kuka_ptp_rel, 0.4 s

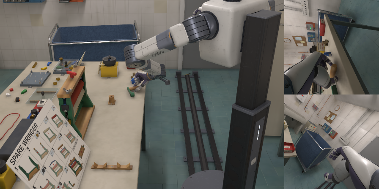R joints 65 89 -74 116 -155 34 -111, 574 -440 333, 49 -4 -87, 87 -8 50, 52, tips 15 13 124, 24 80 125, 7 80 125, -10 40 66, -22 39 59. L joints 60 19 -111 82 -2 -68 60, 594 106 15, 42 55 -72, -83 56 -6, 24, tips 14 -19 124, 15 -74 126, 6 -43 75, -10 -40 66, -22 -39 60. Torso joints 785. Base. Camera -774 1296 882, 66 -60 -45, -68 -74 -2

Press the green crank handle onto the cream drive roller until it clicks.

L: GRIP(6.8)
L: SET_thumb({thumb_x 0.8, thumb_y -12.0, thumb_z 0.0})
L: SET_index({index_x -0.5, index_y 11.7, index_z 0.0})
